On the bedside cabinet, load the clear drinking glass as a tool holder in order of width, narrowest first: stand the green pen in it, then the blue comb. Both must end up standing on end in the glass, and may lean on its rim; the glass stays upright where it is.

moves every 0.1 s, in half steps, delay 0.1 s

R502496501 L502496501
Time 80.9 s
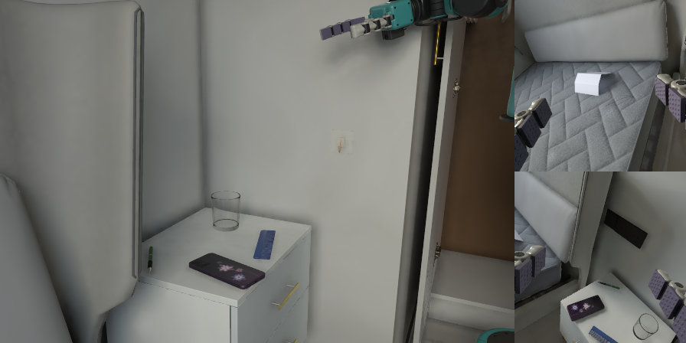C515 R537492496410529468467500594116e632401466 L598506352406529485489514598116e690409398

R502502501e500506500 L502502501
R502516501e499520502 L502516501e498520499
R504536501e497538503 L502536501e497540497
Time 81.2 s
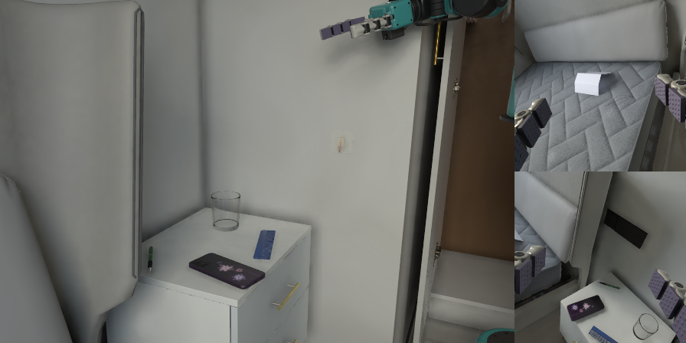C515 R537493496410529468467500594116e632402466 L598506352406529485489514598116e690410397

R504552501e494552507 L502552501e495554495
R502558501e493556509 L504558501e493560494
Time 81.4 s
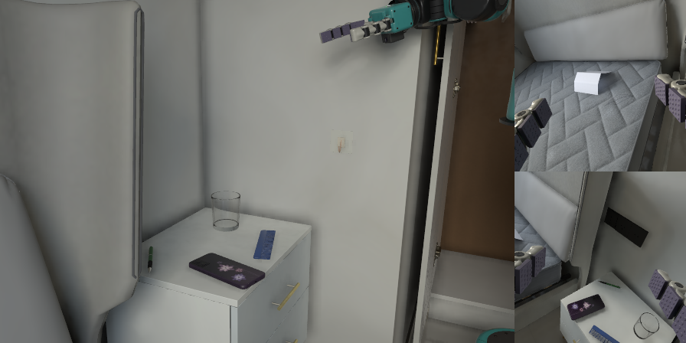C515 R537496496410529468467500594116e631406466 L598510352406529485489514598116e690414397

R502554501e496556505 L504554501e497558497
R502540501e504550493 L504540501e505546505
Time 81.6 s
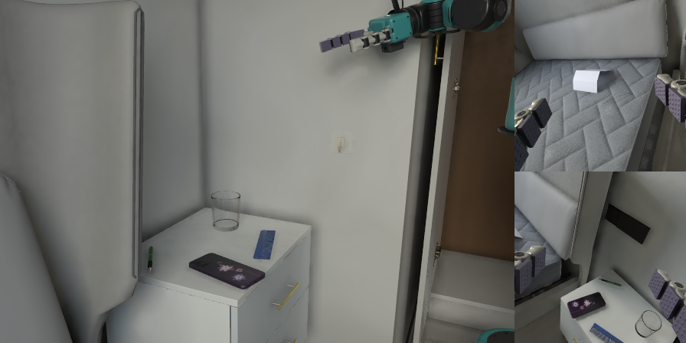C515 R537500496410529468467500594116e631408467 L598514352406529485489514598116e689416397

R504522501 L502522501
hold
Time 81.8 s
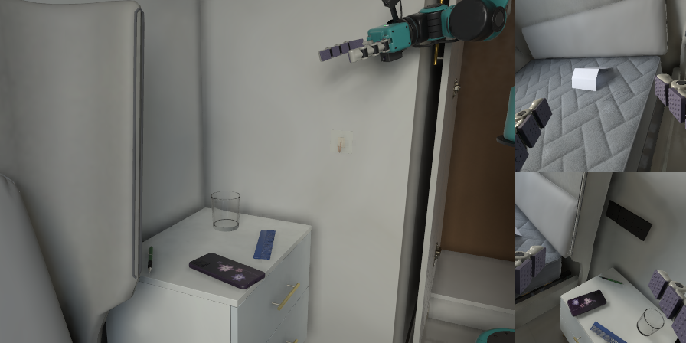C515 R537505496410529468467500594116e631413467 L598518352406529485489514598116e689421397

hold
hold
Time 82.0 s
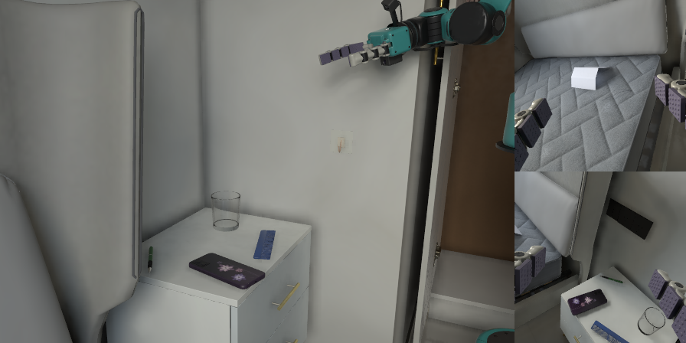C515 R537506496410529468466500594116e632414465 L598519352406529485489514598116e690422398

R482514499506498500460
R462530496515494498460
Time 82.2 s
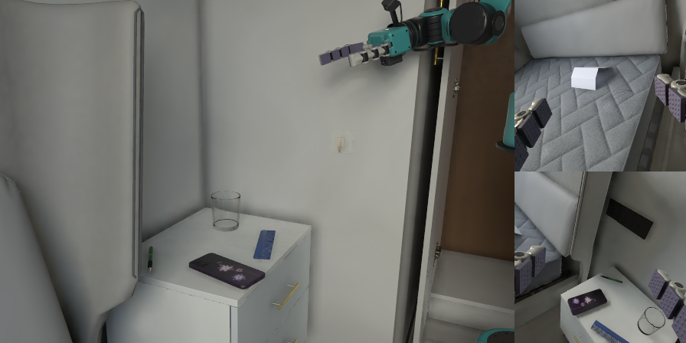C515 R537506496410529468467500594116e632414466 L598519352406529485489514598116e690422398

R436552492524490496460
R419568492533486495460
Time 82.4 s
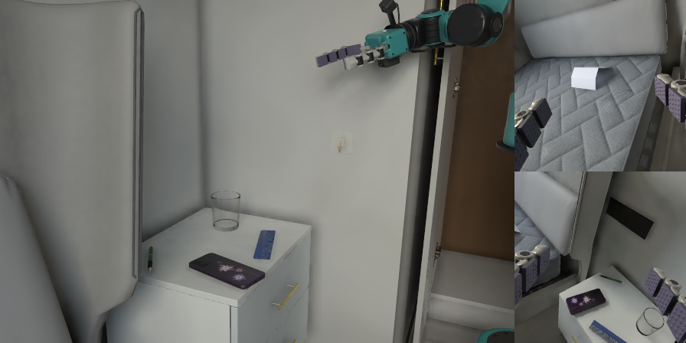C515 R534508496410530468466497594100e629415468 L598520352406529485489514598116e690422398

R408578489539484494460
R399586488543482493469
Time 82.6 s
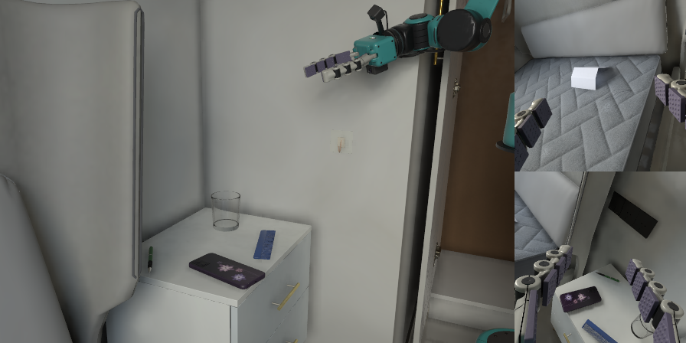C515 R528513495412534467462490592061e623416474 L598520352406529485489514598116e690422398

R396590487544482492500
R393590489546480492500
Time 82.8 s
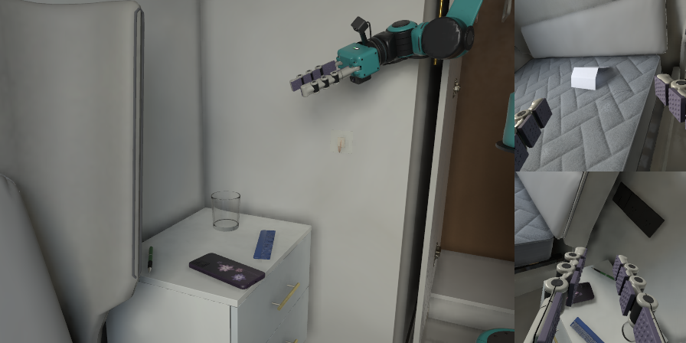C515 R520520494414539468458480588030e615418479 L598520352406529485489514598116e690422398

R394592487546480492500
R394590487546480492500
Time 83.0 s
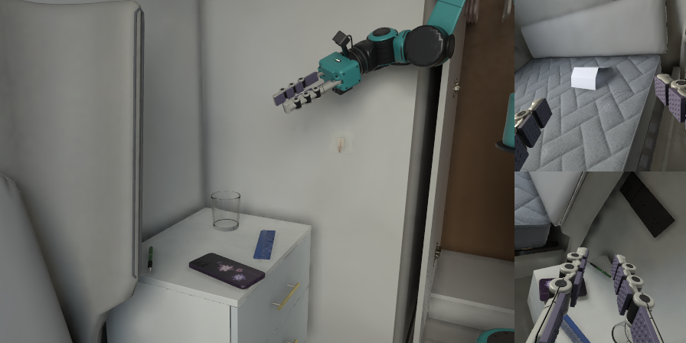C515 R511528493417545468452470583030e606421483 L598520352406529485489514598116e690422398

R394592487546480492500
R393592489546480492500
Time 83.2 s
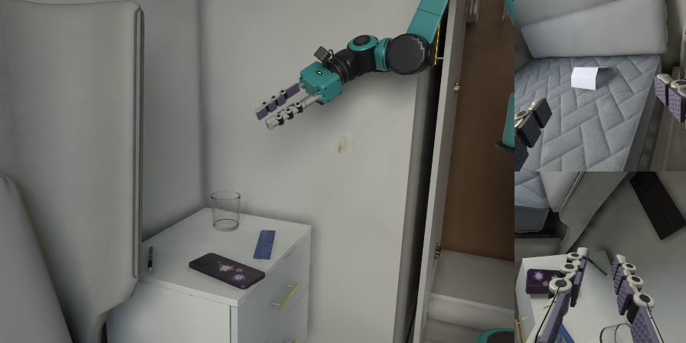C515 R502536492419551470447461575030e597425485 L598520352406529485489514598116e690422398

R393592489546480492500
R395592489546480492500
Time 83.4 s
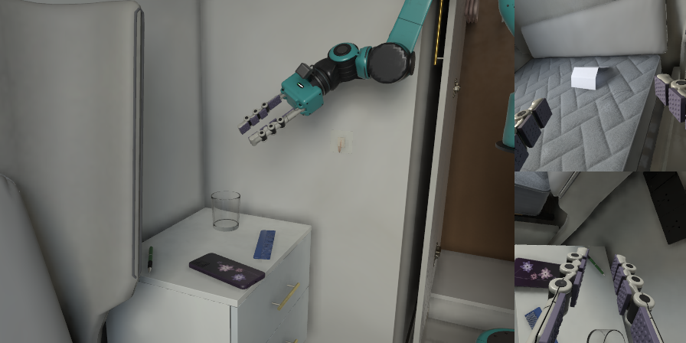C515 R493544491422556472442453567030e589430485 L598520352406529485489514598116e690422398

R395592489546480492500
R397592490546480490500
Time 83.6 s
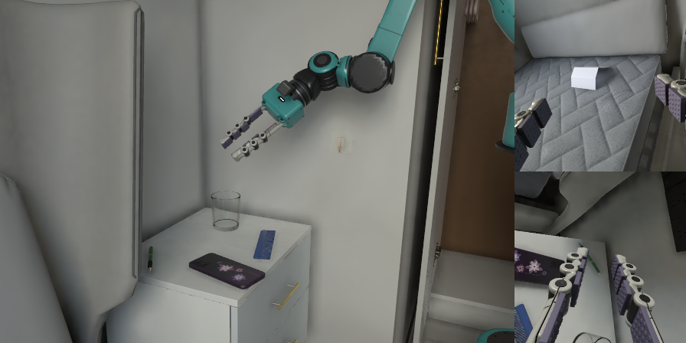C515 R483552490425562476437446556030e581435485 L598520352406529485489514598116e690422398

R397592490546480490500
R397594488546480490500
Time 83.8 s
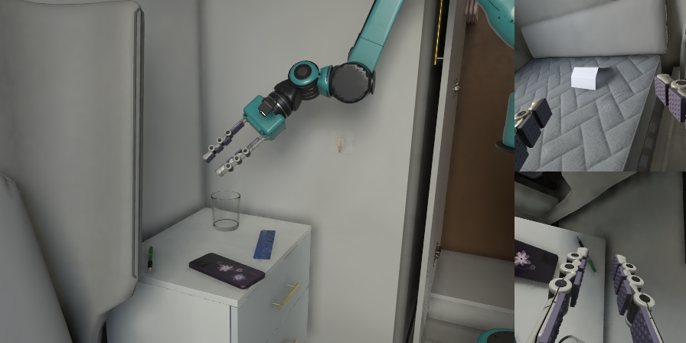C515 R475560489428566480433441545030e574441484 L598520352406529485489514598116e690422398

R397594488544478492500
R397594488544478492500
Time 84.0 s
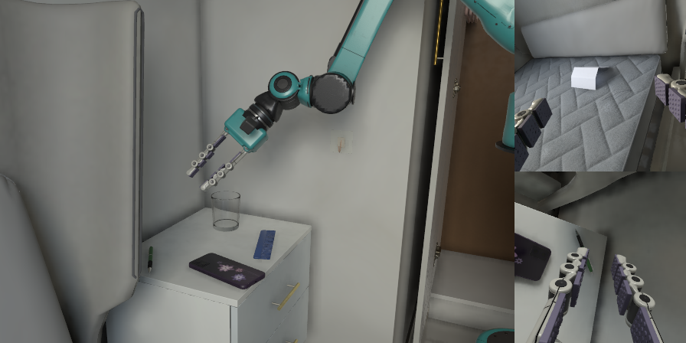C515 R464570487432572486428437530030e564452481 L598520352406529485489514598116e690422398

R399596490544478492500
R401596491544480492500
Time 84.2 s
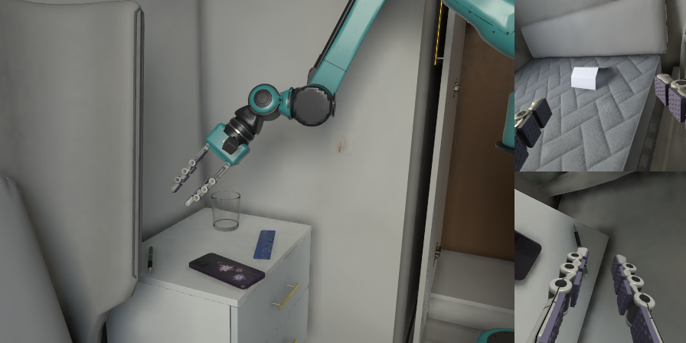C515 R457576486434574489426436520030e561456480 L598520352406529485489514598116e690422398

R407594491542482491500
R415588491538482492500
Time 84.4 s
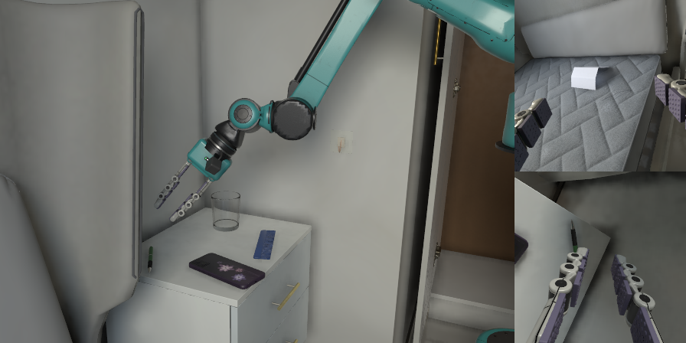C515 R446587485437577496423437505030e553469476 L598520352406529485489514598116e690422398

R429578493533484493500
R445564495526488495500
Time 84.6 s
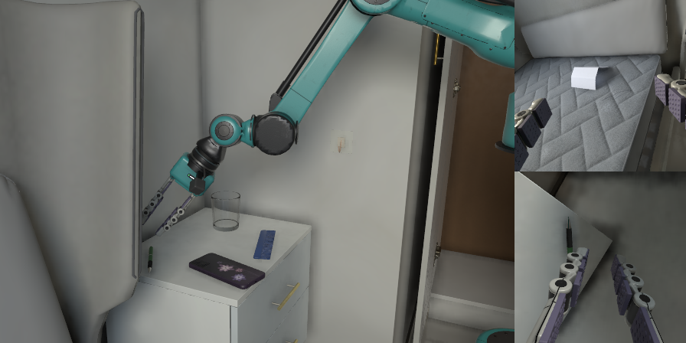C515 R441593485438579500421438496030e551474475 L598520352406529485489514598116e690422398

R468540497518492497500
hold
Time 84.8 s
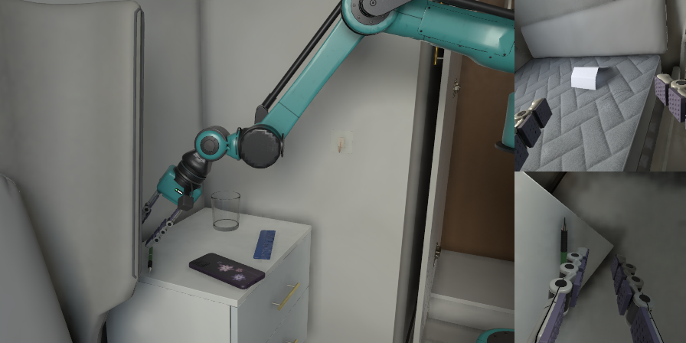C515 R435600484440580505420441486030e548485472 L597520352406529485489514598116e690422398

hold
hold
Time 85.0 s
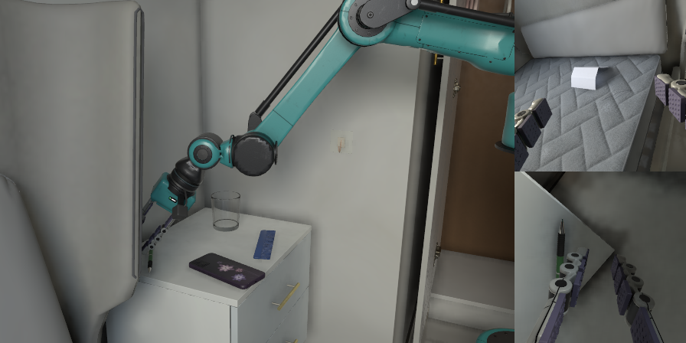C515 R434602484440580506420442484030e548486472 L597520352406529485489514598116e690422398

hold
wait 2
R501494502
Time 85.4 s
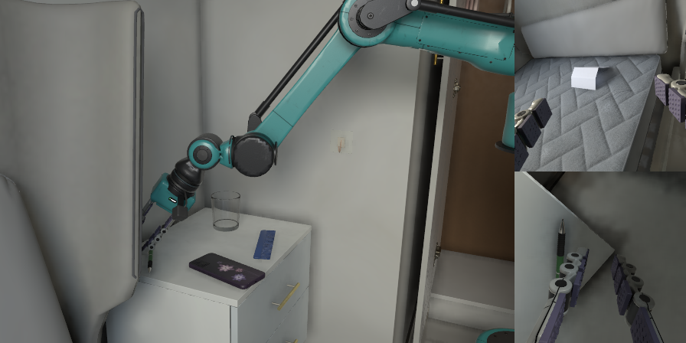C515 R434602484440580506420442484030e548486472 L598520352406529485489514598116e690422398

R501490502
hold
hold
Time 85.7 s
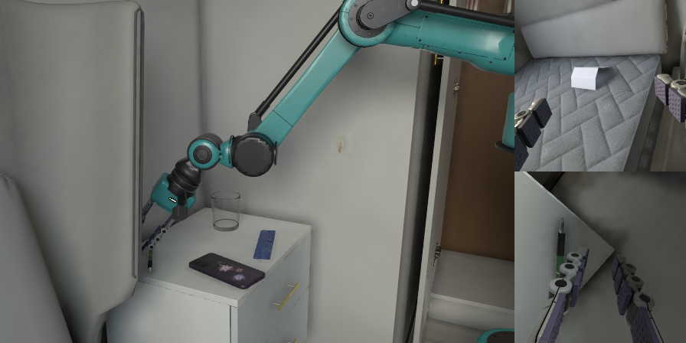C515 R434601484440580506420442484030e548486472 L598520352406529485489514598116e690422398

hold
hold
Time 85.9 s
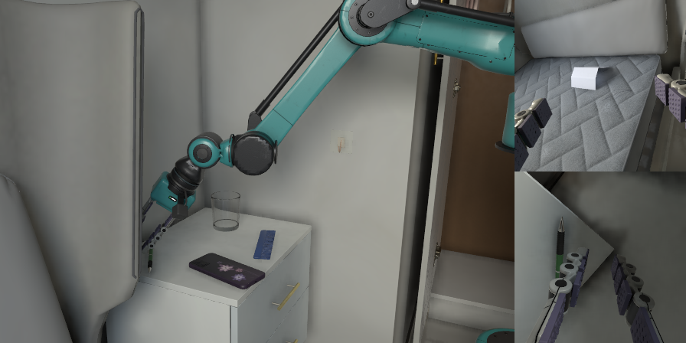C515 R434601484440580506420442484030e548485472 L598520352406529485489514598116e690422398

R502510499
R502524499
R503536497
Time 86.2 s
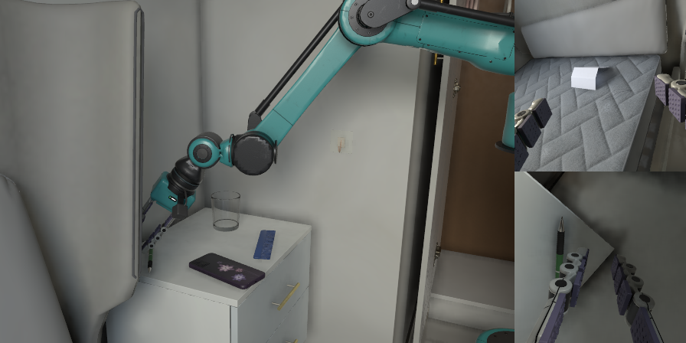C515 R434601484440580506420442484030e548485472 L598520352406529485489514598116e690422398

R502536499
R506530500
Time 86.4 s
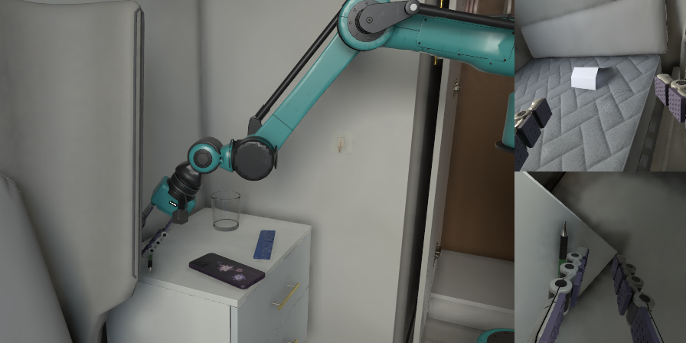C515 R434605484440580506420442484030e547490472 L598520352406529485489514598116e690422398

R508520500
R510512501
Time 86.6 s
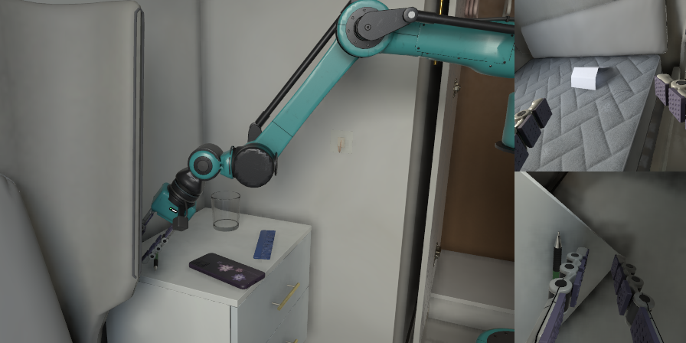C515 R434608483440580506420442484030e547492472 L597520352406529485489514598116e690422398

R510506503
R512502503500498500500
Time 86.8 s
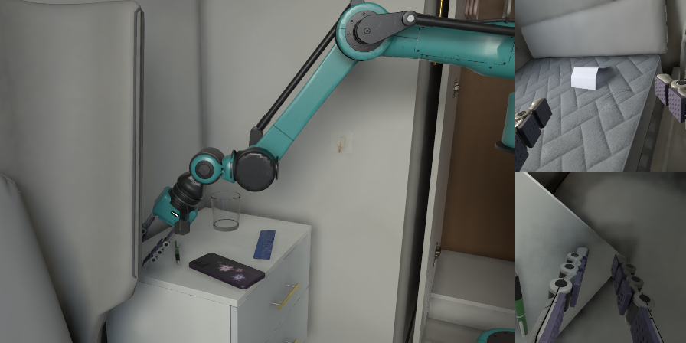C515 R435609483440580506420442484030e547492472 L598520352406529485489514598116e690422398

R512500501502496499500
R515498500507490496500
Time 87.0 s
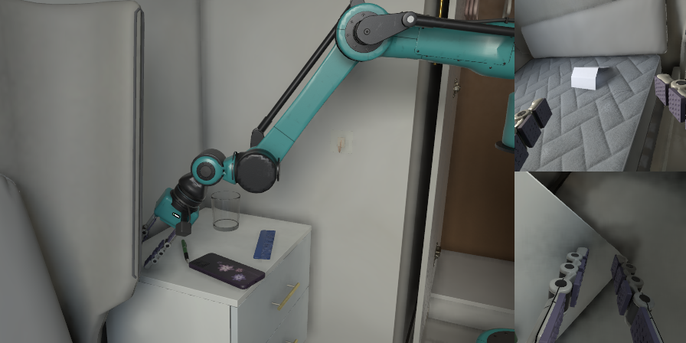C515 R435610484440580506421442484030e547492472 L598520352406529485489514598116e690422398

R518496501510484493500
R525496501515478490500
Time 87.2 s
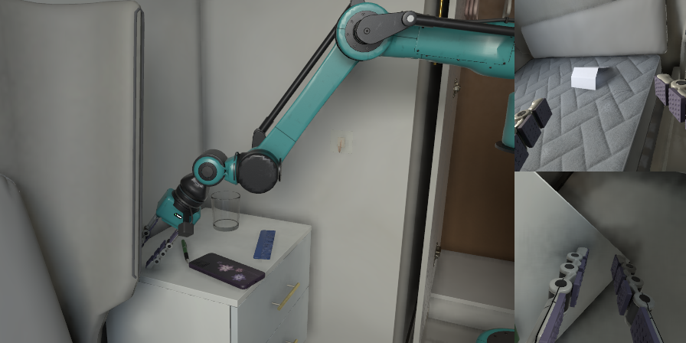C515 R436610484441580506420442482030e547492472 L598520352406529485489514598116e690422398

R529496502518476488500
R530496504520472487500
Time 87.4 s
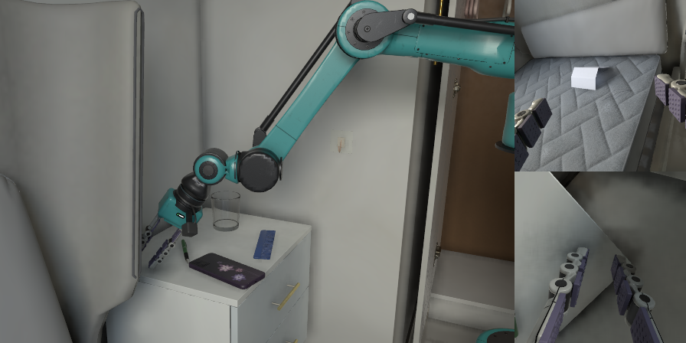C515 R438610484442582506420445475030e547491472 L598520352406529485489514598116e690422398

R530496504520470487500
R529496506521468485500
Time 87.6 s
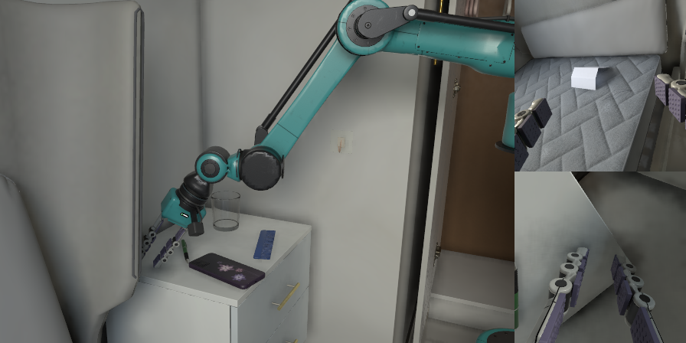C515 R440610484445583506421450466030e547489472 L598520352406529485489514598116e690422398

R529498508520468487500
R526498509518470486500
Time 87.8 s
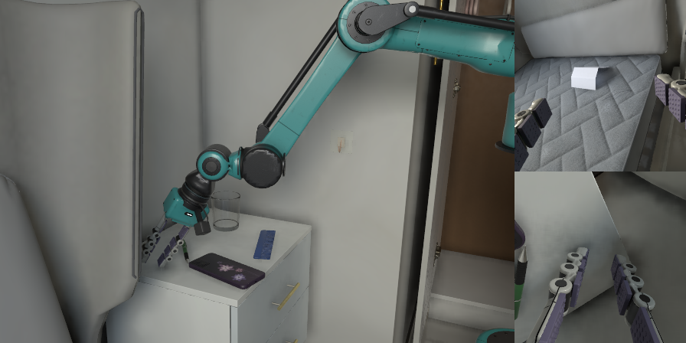C515 R443610484447585506422455456030e547488473 L598520352406529485489514598116e690422398

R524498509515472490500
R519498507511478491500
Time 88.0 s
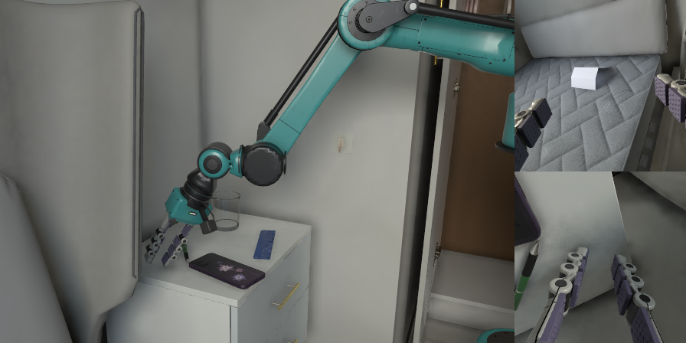C515 R445611485450586507425461446030e547487473 L598520352406529485489514598116e690422398

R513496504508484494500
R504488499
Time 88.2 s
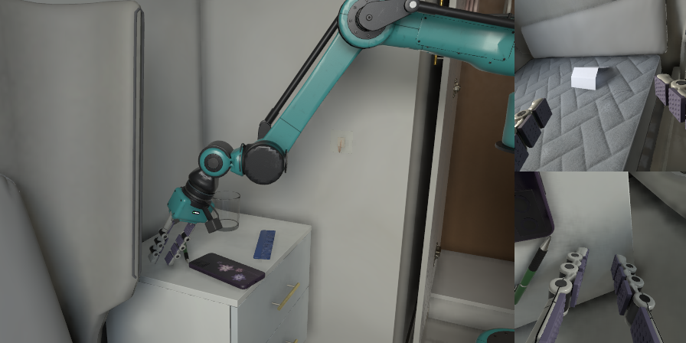C515 R446611486452588506428465440030e548486473 L598520352406529485489514598116e690422398

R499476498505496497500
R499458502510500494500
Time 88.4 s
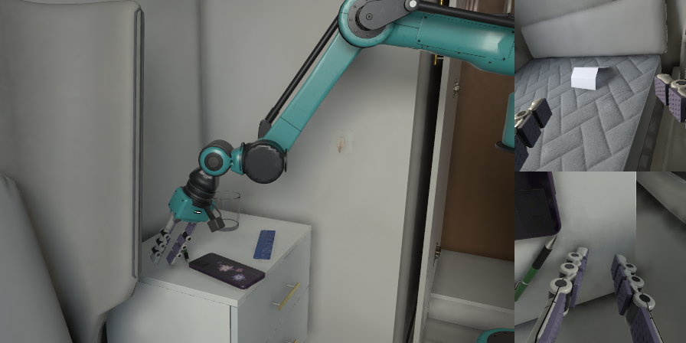C515 R447611486453588506430467437030e548486473 L598520352406529485489514598116e690422398

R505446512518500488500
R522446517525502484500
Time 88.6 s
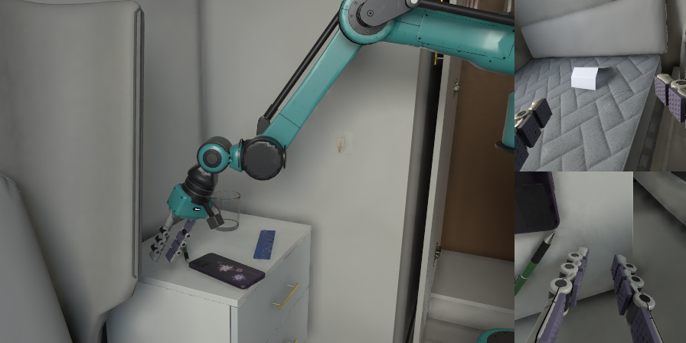C515 R447608486454589508430469436030e548484473 L598520352406529485489514598116e690422398

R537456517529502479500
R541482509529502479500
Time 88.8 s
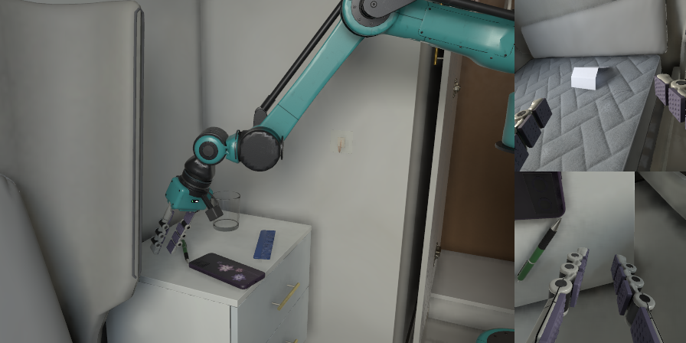C515 R448604487458590513429476434030e549480471 L598520352406529485489514598116e690422398

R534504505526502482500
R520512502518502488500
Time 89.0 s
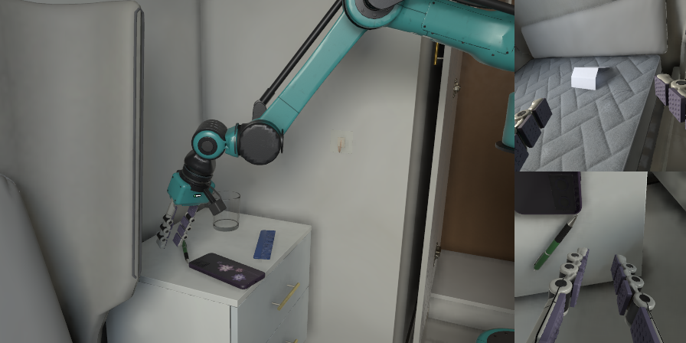C515 R451601488464591521427486433030e549478469 L598520352406529485489514598116e690422398

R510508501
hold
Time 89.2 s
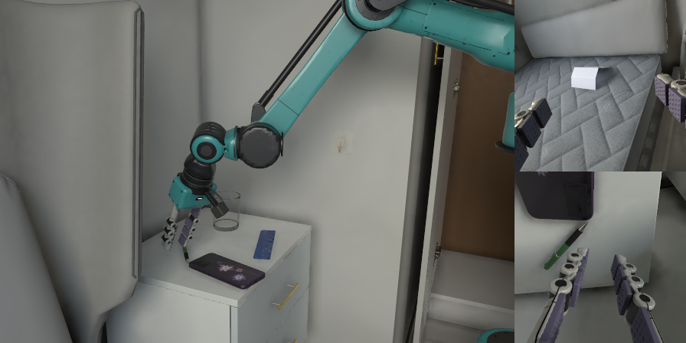C515 R453603488468591528426494433030e549479467 L597520352406529485489514598116e690422398

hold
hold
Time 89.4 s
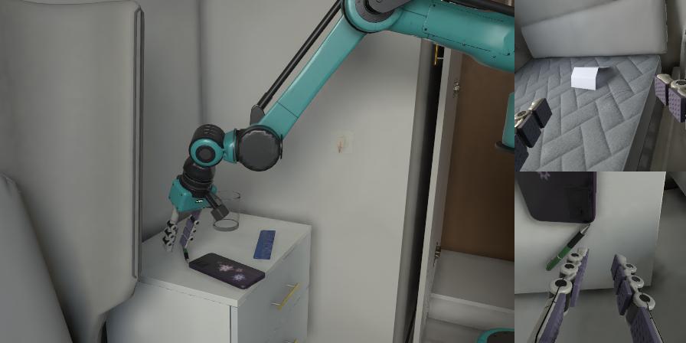C515 R454603488469591529426495433030e549480467 L598520352406529485489514598116e690422398

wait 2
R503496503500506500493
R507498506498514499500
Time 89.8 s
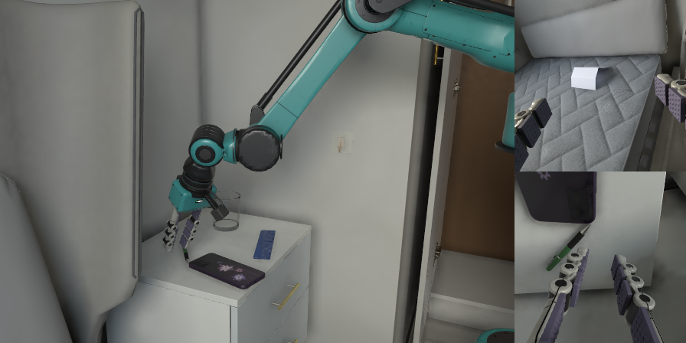C515 R454603488469591529426495433030e548480467 L598520352406529485489514598116e690422398

R511500511496524501500
R515502514494534500500
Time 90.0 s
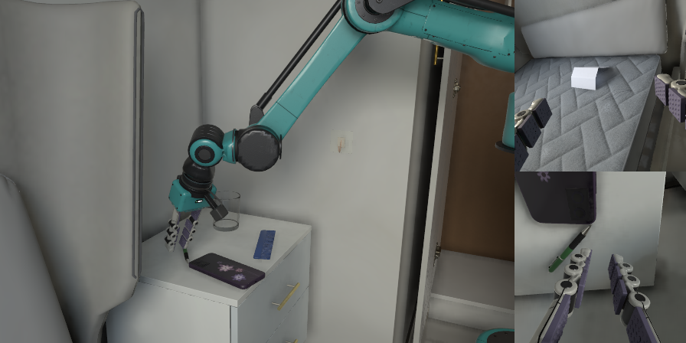C515 R454604489470591529423495436023e548480467 L598520352406529485489514598116e690422398

R515504519492540500500
R515508519490544499500
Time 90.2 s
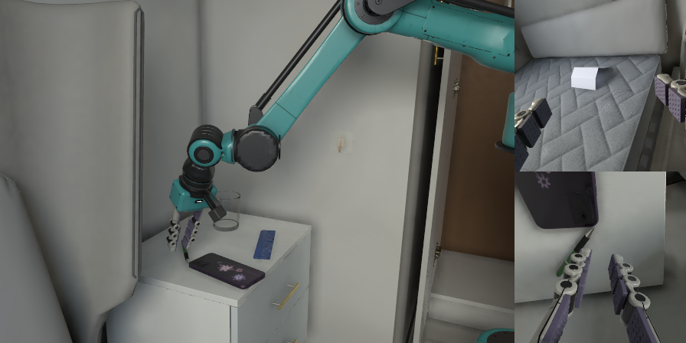C515 R455604490474591531416494447023e548481467 L598520352406529485489514598116e690422398

R515512521490544499500
R515514521492540500500
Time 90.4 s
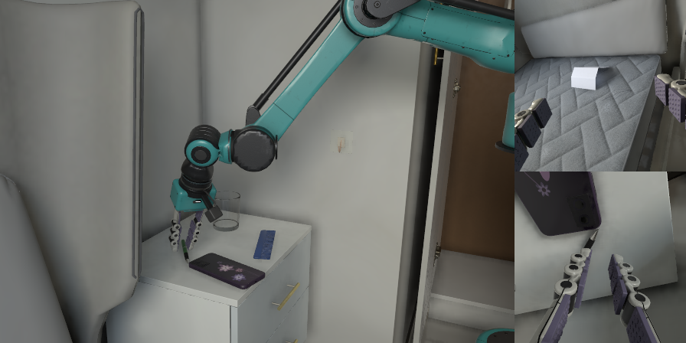C515 R457606492478592531409492458023e548482468 L598520352406529485489514598116e690422398

R511518520494534500500
R508518517496526501500
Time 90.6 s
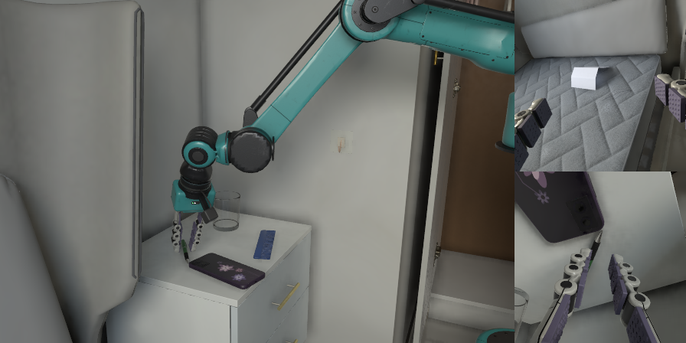C515 R457607493481593531406492466023e548483468 L598520352406529485489514598116e690422398

R503520513498516499500
R501520511498510499500
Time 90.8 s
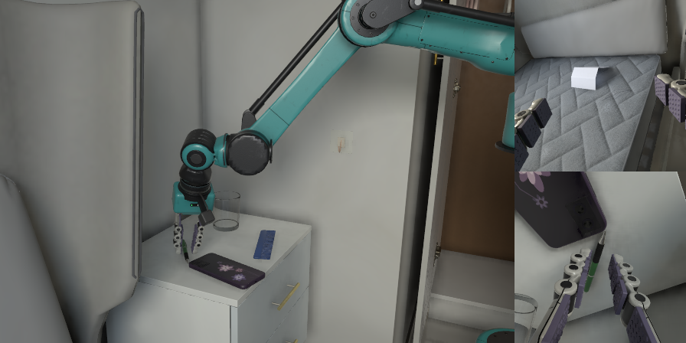C515 R458609495483593531404491473023e547486469 L598520352406529485489514598116e690422398

R499518510
R500516508
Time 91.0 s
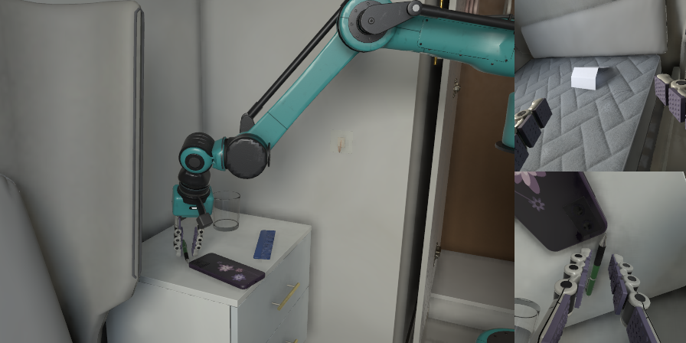C515 R458611496484594531403492476023e547489470 L598520352406529485489514598116e690422398

R498510506
R499506504
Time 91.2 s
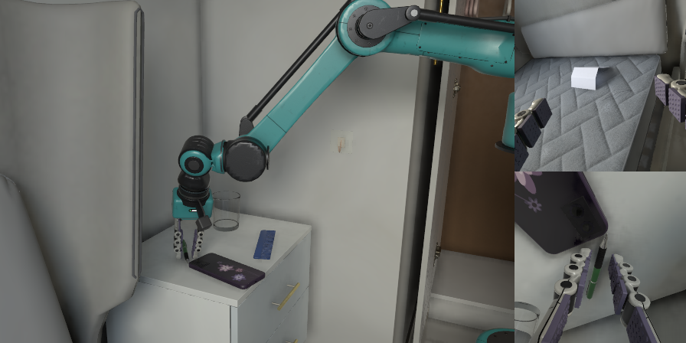C515 R458612496484594531403492476023e547490470 L598520352406529485489514598116e690422398

hold
hold
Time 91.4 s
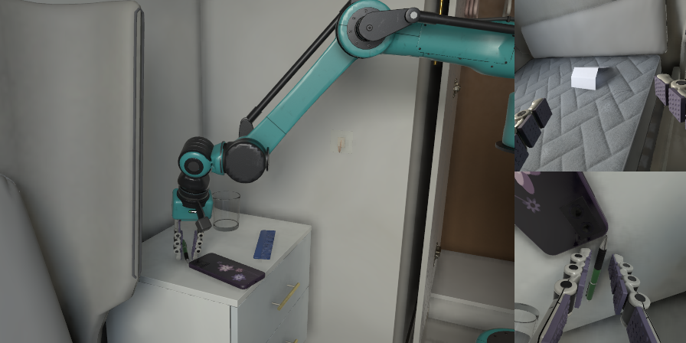C515 R457613496484594531403492476023e547491470 L598520352406529485489514598116e690422398

hold
R501500502499498502484
hold
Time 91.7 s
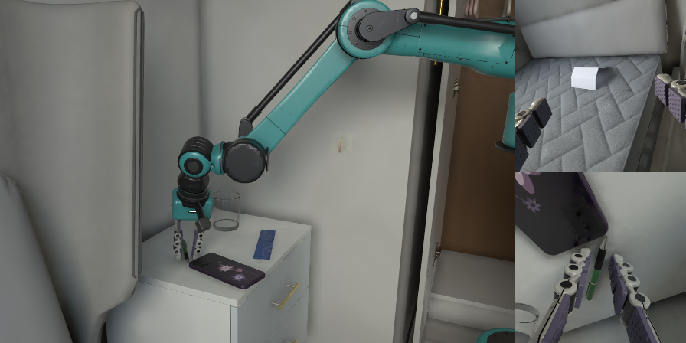C515 R457613496484594531403492476023e546491470 L598520352406529485489514598116e690422398

hold
hold
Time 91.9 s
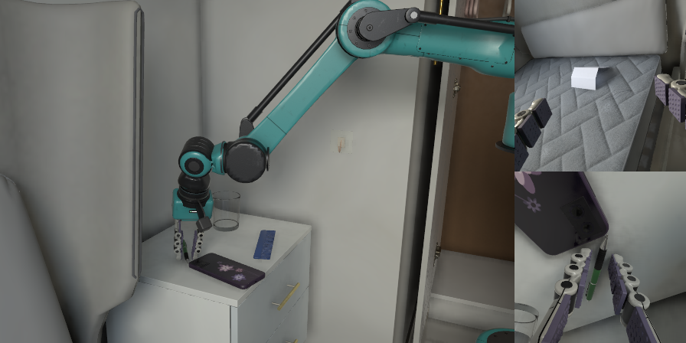C515 R458613496484594531403492476018e547491470 L598520352406529485489514598116e690422398

hold
hold
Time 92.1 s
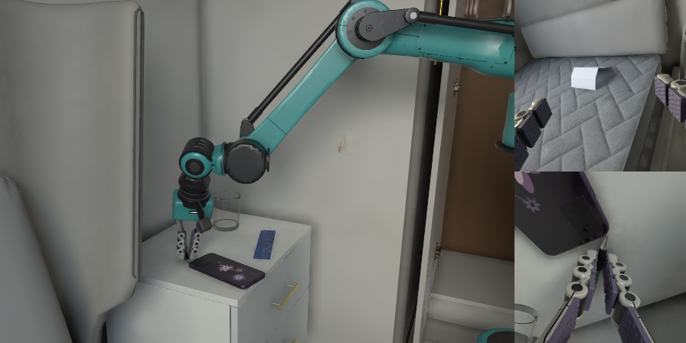C515 R457613496484594531403491475008e547491470 L597520352406529485489514598116e690422398

R500498500500500500497
hold
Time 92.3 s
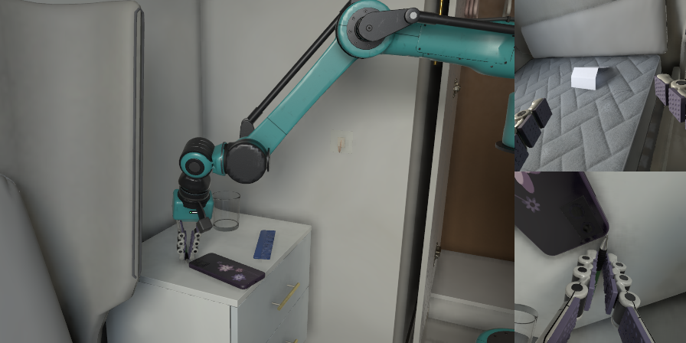C515 R457613496484594531403491475008e547491470 L598520352406529485489514598116e690422398

hold
hold
R499482502502492492500
